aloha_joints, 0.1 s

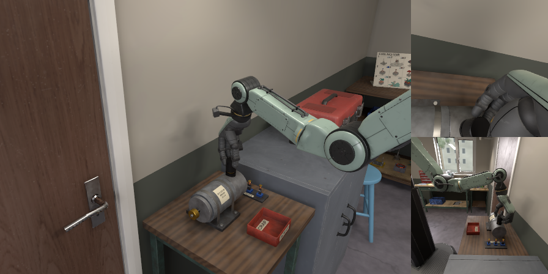R joints -7 34 72 -6 -90 21, 713 86 161, -33 9 -94, 91 -24 -34, 42, tips 19 26 148, 31 86 150, 8 87 149, -14 49 80. Torso joints 812. Camera -17 660 673, 77 -49 -41, -54 -84 1
[-0.127, 0.596, 1.252, -0.108, -1.573, 0.370, 0.36, 0.019, 0.026, 0.148, 0.031, 0.086, 0.150, 0.008, 0.087, 0.149, -0.014, 0.049, 0.080, 0.812]

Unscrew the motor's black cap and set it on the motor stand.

[-0.150, 0.597, 1.247, -0.197, -1.622, 0.707, 0.36, 0.019, 0.025, 0.148, 0.031, 0.086, 0.150, 0.008, 0.087, 0.149, -0.014, 0.049, 0.080, 0.812]
